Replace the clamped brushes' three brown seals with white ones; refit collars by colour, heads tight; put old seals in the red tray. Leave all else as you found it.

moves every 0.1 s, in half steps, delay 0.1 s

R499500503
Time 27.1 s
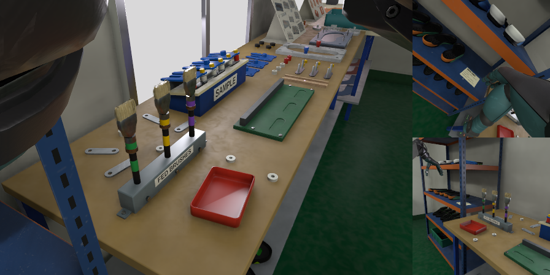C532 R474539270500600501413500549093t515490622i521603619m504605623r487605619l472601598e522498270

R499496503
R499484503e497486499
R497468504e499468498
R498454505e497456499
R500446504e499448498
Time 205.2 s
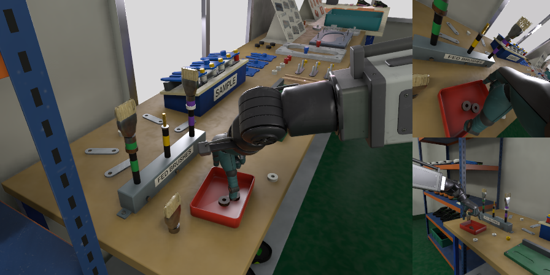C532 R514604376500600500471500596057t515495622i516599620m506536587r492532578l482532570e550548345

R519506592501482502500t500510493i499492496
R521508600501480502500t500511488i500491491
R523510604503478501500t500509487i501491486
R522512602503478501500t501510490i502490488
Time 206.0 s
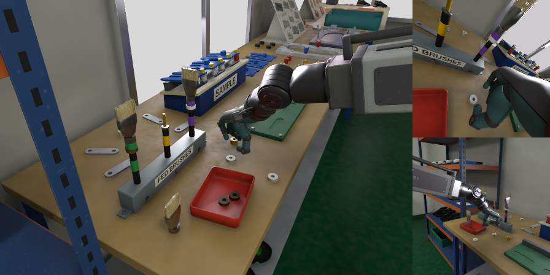C532 R522609412499600501447499585021t516520605i516576606m506536587r492532578l482532570e561552377

R502536508500494500500t500504499i501494498m500500499r500499499l501500500
R499528503t500501500i500498500m500501500r500499500l500500501
R498516501500498500500t500503499i500497499m500500499l500500501
R500506500t501508498i501493498m500498497r500499496l501500498
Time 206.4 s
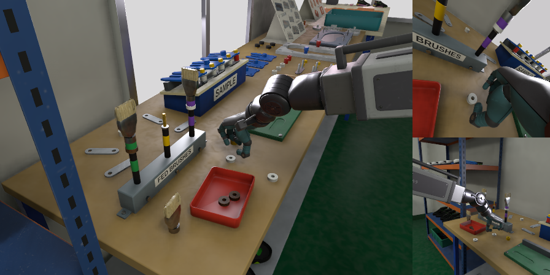C532 R523616415499600501442498582016t517523605i517572605m506536586r492531578l482532570e562558381

Rt500500499i500500501m500500501r500500499l500501500
Ri500502501
Rm500501502r500501501
hold
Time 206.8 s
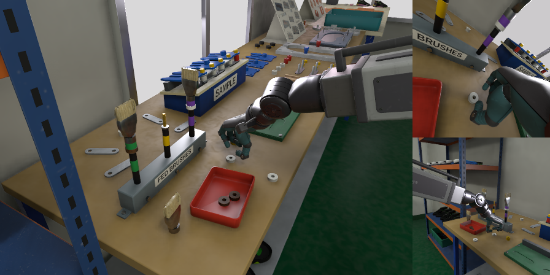C532 R523617415499600502442498581014t517525604i517571605m506536586r492531577l482532569e562558381

hold
R497508499
R496518497
R496524497
R496522497
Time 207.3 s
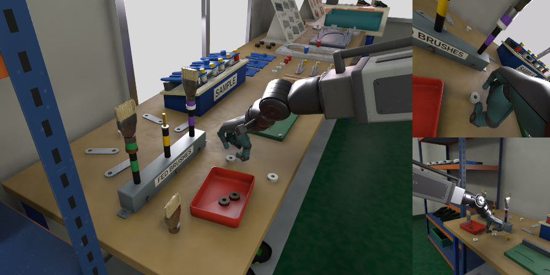C532 R523618415499600501442498581016t517523604i517573605m506536587r492532578l482533570e562560381

R497520499
R498516501
R498512501
R498508501
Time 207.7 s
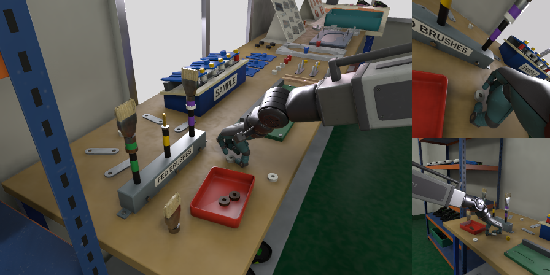C532 R522623414499600502442498581016t517523604i517573605m506536587r492532578l482533570e561563380

R498506501
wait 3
Ri499501500
hold
Ri499501501
R501502502
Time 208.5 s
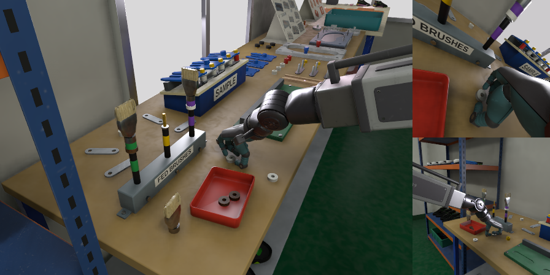C532 R522624414498600502442498581016t517523604i517573605m506536587r492532578l482533570e561564380

Rt500499501
Rt501501500i500499500
Rt501505500i501495500
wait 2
Rt500502500i500495500
hold
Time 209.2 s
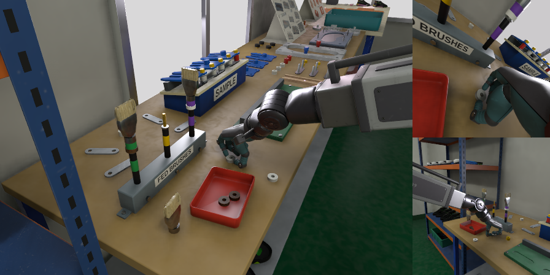C532 R522623415498600502442498581010t518527604i518569605m506536587r492532578l482533570e561564380

Rt500502500i500495500
Rt500503500i501495500
Rt500499500i500499500
Rt500501499i500497499m500499497r500499497l501499499
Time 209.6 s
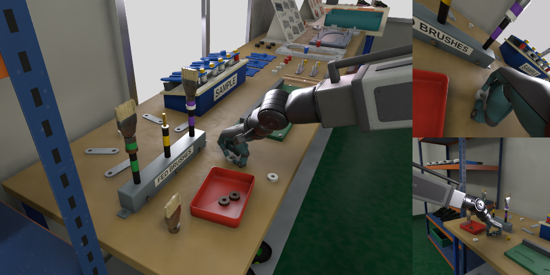C532 R522623415498600502442498581007t517529604i518566605m506536587r492532578l482533570e561564380

Rm500498496r500499496l501499497
Rt500503499i500496499m500498496r500499496l501499496
Rm500498496r500499496l501499496
Rm500498496r500499496l501499496
Rm500499496r500499496l501500497
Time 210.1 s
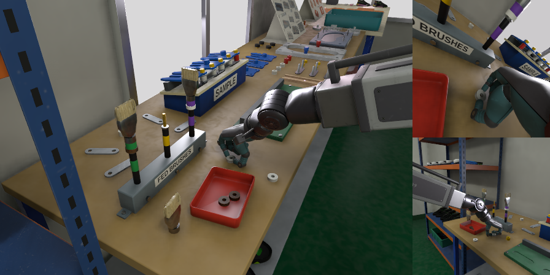C532 R522623415498600502442498581006t517529604i518566605m506534582r492531574l482531566e561564380

Ri501496499r500499496l501500498
R500500500
R500494500m500500498r500500497
R498488501
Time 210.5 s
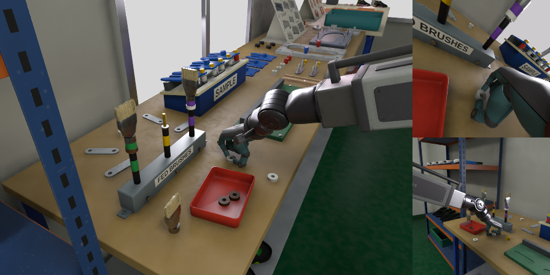C532 R522623414499600502442498581005t518529604i518565605m507533578r492529570l483531562e561564380

R498480501
R498466501500498500500t500504498i500496498
R499448498500494500500
R493430488500488500500
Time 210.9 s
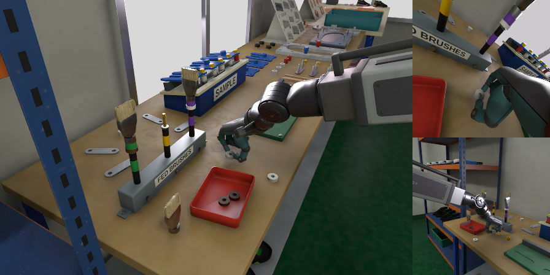C532 R522616414499600502440498580004t518530604i518564605m507533577r492530569l483531562e562558380

R483416473499484498500l501500500
R470412457499480498500
R459414450499480498500
R442420457498478501500
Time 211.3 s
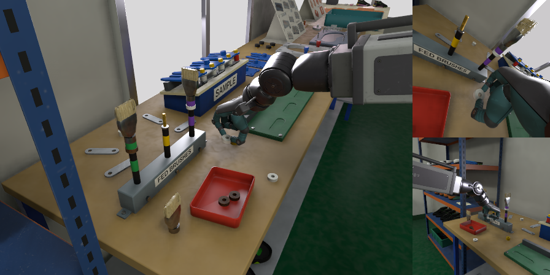C532 R518600407499600501432499573003t518530604i518564605m507533577r492530569l483531562e561547377

R425426468498478501500
R411436483497478499500
R406442495497478499500
R407450501498480501500
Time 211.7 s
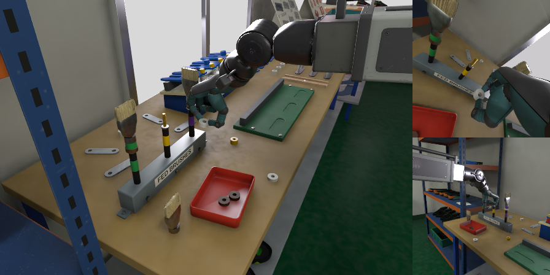C532 R502585401500600500421500562003t518530604i518564605m507533577r492530569l483531561e551534375

R413456504498482501500
R425464505500486500500
R438476504500490500500
R461496503500492500500
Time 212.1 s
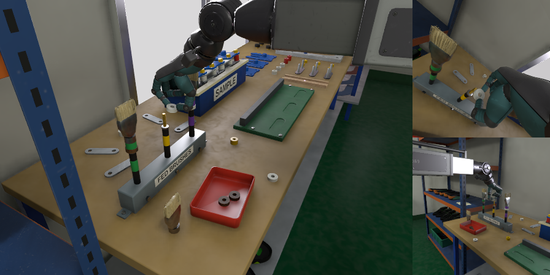C532 R484576402501600500414501551003t518530604i518564605m507533577r492530569l483531561e532525379

R481510503
R495512503499498503500
hold
hold
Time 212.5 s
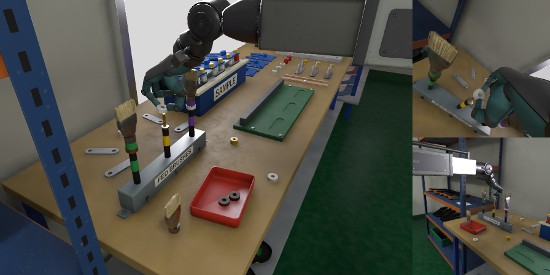C532 R481578402500600500413500549003t518530604i518564605m507533577r492530569l483531561e530526380

hold
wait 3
R499504503
R500508504
R503510505
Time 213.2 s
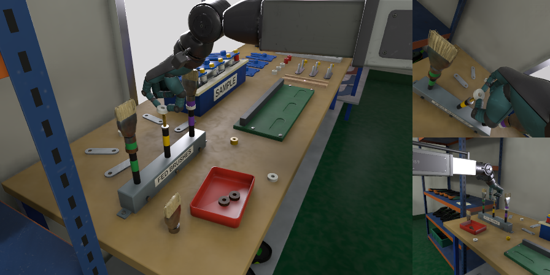C532 R481578402500600500413500549003t518530604i518564605m507533577r492530569l483531561e530527380

R503510505
R502510504
R501510502
R501508502
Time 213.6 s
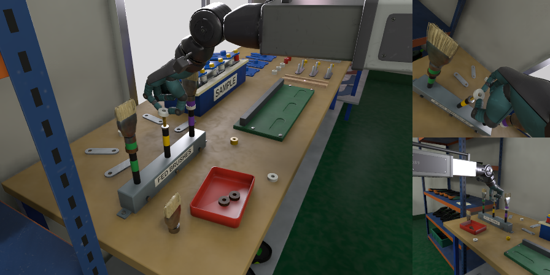C532 R482580402500600500413500549003t518530604i518564605m507533577r492530569l483531561e530529381

R499506503
R499506503
hold
hold
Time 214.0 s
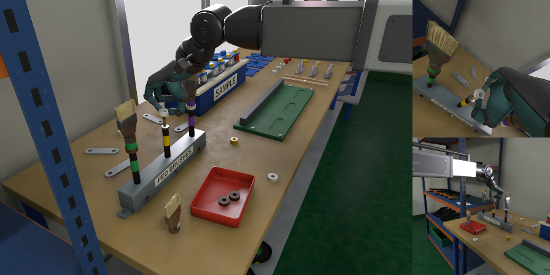C532 R482581403500600500413500549003t518530604i518564604m507533577r492530569l483531561e530529381

hold
Rt500501499i500499500r500500499
Rt500500499i500501500r500500499l501500500
Rt500499500r499500500l499500500
Rr499500500l499500500
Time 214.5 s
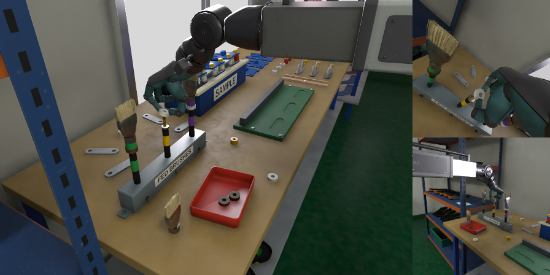C532 R482581403500600500413500549004t518530604i518565605m507533577r492530569l483531561e530530381

Rt500498500i500501500r500501500l500500501
Rr501500500l501500500
Rt500494500i499506500m500500501l501500501
Rt499494501i499507501m500501503r499501503l501500504
